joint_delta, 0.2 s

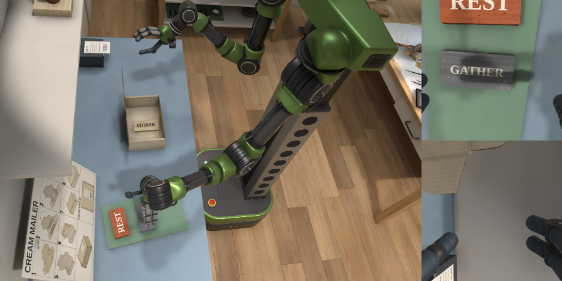R joints 18 -8 134 22 -94 -29, 547 -243 271, 93 32 -21, 20 6 98, 69, tips 0 -44 146, 12 43 147, -12 43 147. L joints 26 18 89 42 -110 84, 550 374 90, 9 3 -100, 14 -99 -1, 126, tips 0 73 146, 12 -72 146, -12 -72 147. Torso joints 713. Base. Camera 587 846 1313, -21 -50 -84, -98 14 17

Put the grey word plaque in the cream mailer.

R501499500501501500501t500500500i500500500m500500500 L516534405479521469500t500500500i500500500m500500500 B500500500
